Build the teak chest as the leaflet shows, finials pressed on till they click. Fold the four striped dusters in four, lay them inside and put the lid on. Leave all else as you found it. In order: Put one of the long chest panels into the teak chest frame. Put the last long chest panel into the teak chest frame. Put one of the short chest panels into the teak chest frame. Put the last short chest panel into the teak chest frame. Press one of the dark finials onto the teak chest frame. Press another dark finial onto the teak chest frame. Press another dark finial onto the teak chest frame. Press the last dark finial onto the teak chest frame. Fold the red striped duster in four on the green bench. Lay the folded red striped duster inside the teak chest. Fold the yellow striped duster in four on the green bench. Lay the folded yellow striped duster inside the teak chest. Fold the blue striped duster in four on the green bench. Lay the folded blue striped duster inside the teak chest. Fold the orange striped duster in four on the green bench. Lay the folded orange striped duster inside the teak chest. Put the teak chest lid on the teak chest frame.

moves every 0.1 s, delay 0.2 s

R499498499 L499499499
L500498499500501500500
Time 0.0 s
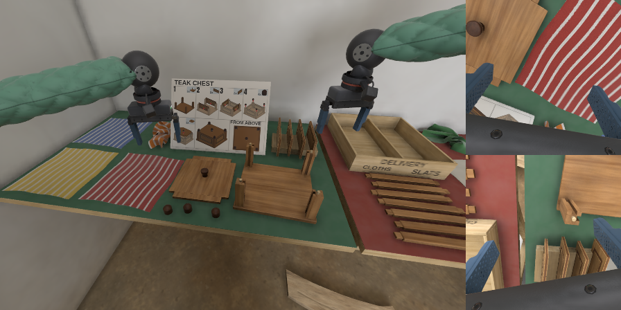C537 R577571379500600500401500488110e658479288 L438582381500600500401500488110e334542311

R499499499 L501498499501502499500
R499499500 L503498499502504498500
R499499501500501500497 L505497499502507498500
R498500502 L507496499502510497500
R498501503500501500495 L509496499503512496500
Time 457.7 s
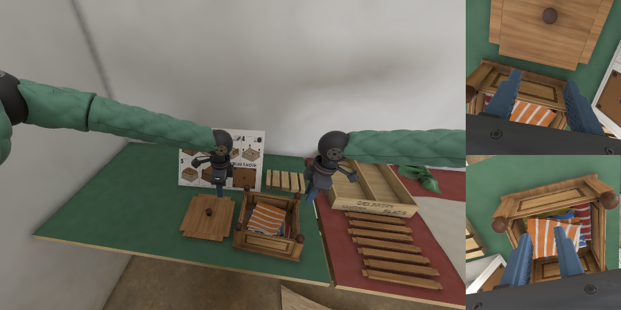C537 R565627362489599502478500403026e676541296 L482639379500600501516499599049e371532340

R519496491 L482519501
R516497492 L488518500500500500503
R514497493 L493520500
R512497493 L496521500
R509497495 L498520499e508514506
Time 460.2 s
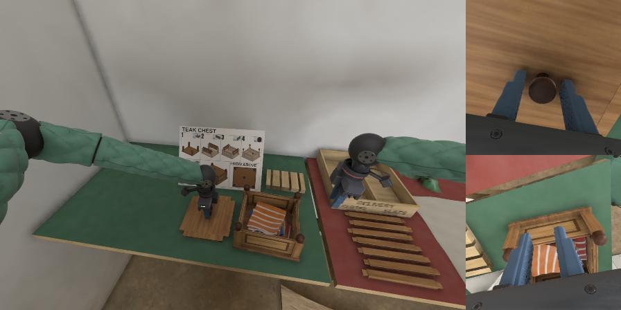C537 R580625355490599502479500402026e684547278 L470675381500600500516500599040e371552341

L499498499500500500460
hold
hold
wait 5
L499495499
L499490499
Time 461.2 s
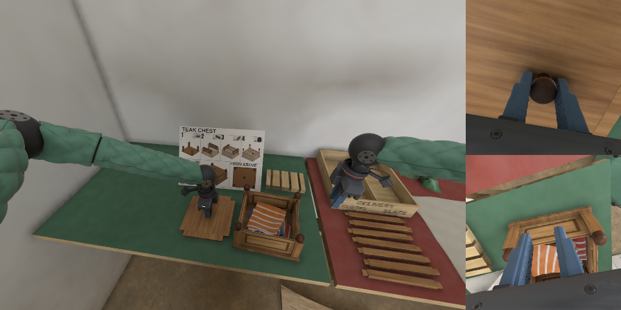C537 R580625355490599502479500402026e684547278 L470675381500600500515500599027e371552341

L499483499
L499477499
L499473499e499488499
Re497495508 L499471499e499485499
L500467499e500483499
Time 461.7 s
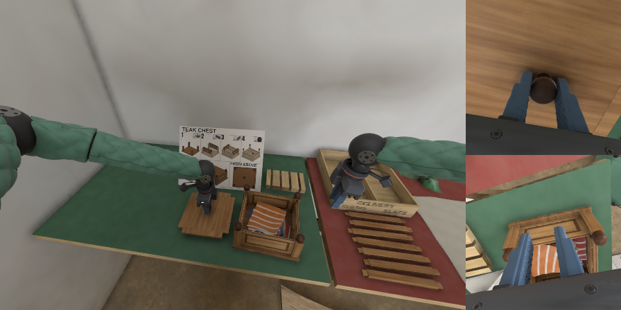C537 R580625355490599502479500402026e684547277 L470666381500600500516500599027e369546339

L500464499e498484498
L499463498e497485497
L498460500e496482496
L500463498e499483497
L501464499500499500500e501484498
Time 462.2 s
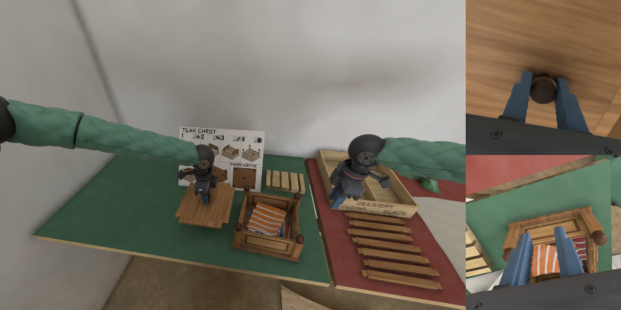C537 R580626355490599502479500402026e684547278 L470648381500600500515500599027e365537337

L503469498500497500500e502486499
L506476497500495500500
L510486496500493500500
L514492496501490500500
L515497495500489500500
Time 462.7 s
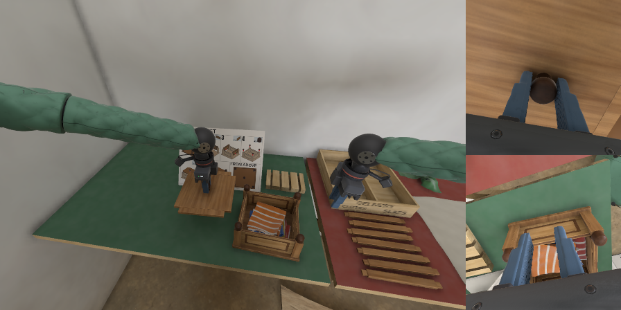C537 R580625355490599502479500402026e684547278 L473634381500600500508500600027e366528336

L516498495500489500500
L516498495500489499500
L517498494500488499500e518502510
L516498494500488500500
L515497495501489500500
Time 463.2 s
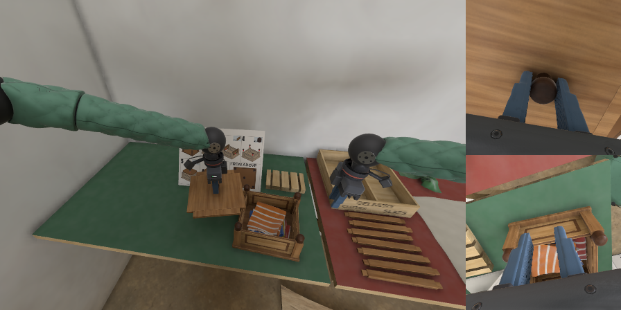C537 R580626355490599502479500402026e684547278 L482634378500600500486500599027e372528339

L516498495500489500500
L516498495500488500500
L516498495500488500500
L516498494500489499500
L516498494500489499500e518501508
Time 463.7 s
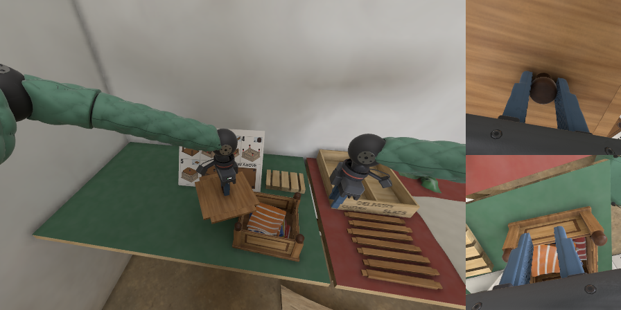C537 R580626355490599502479500402026e684547278 L490634376500600500467500594027e378528342

L516498494500488500500
L516497495500488500500
L516498495500489500500
L516498495501489500500
L516498495501488500500
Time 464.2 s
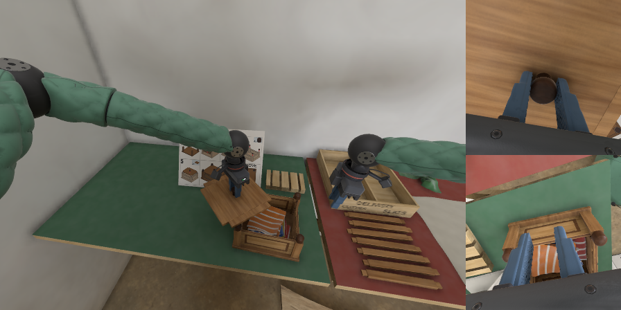C537 R580626355490599502479500402026e683547278 L500635374500600500445500583027e388528346

L516498494500488500500
L515498495500489500500
L516498494500489499500e521504507
L516497494500488499500e520502506
L516497495500488500500
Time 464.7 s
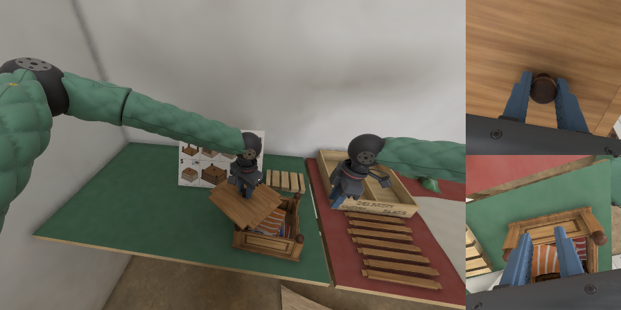C537 R580626355490599502479500402026e683547278 L509635371500600500428500569027e396528349

L516498495500489500500
L516498495500489500500
L516498495500488500500
L516497495500488500500
L516497494501489499500
